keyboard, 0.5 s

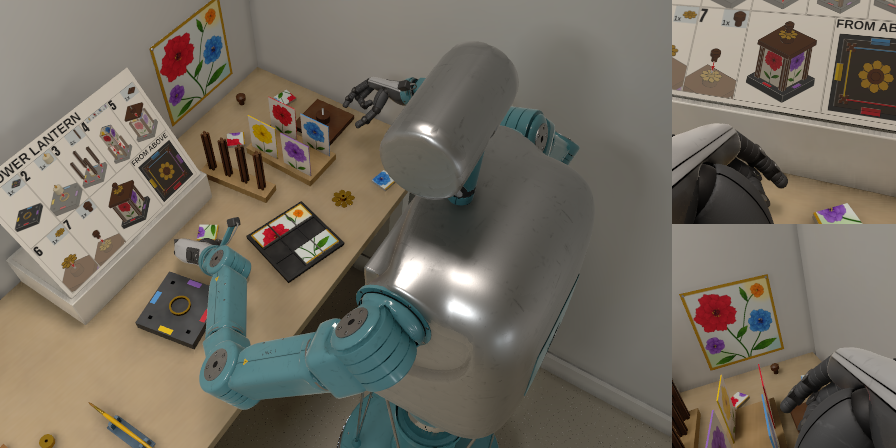R 26 1076 1144, -73 61 -31, -39 0 92, 39, tips 15 10 124, 15 84 126, 7 43 74. L -331 1217 869, 2 71 71, 100 0 -3, 40, tips 15 -9 124, 15 -84 125, 6 -44 74. Base. Camera 1279, -1 80 60, 100 2 0

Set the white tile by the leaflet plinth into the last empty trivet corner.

L> a1 f11 w28
